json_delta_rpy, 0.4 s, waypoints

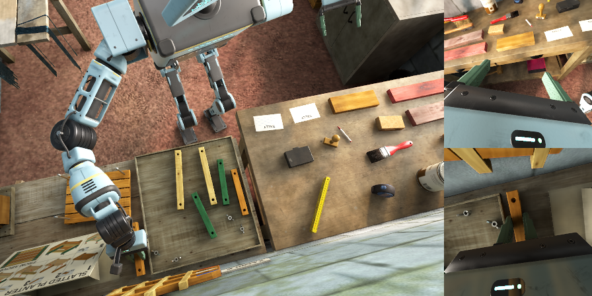R 673 -496 32, 43 -9 -90, -19 -98 0, 21. L 255 520 183, 81 -11 -58, -39 -84 -39, 110. Base. Camera 730 -250 964, -28 17 -94, 44 90 3

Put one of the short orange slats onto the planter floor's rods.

{"right": {"position": {"x": -90.3, "y": 49.3, "z": 101.8}, "rotation": {"roll": 0.2, "pitch": -0.4, "yaw": -3.4}, "grip": 0.00}, "left": {"position": {"x": -0.2, "y": 0.2, "z": 0.0}}, "base": {"forward": -0.2, "left": -0.1, "turn_left": 0.0}}
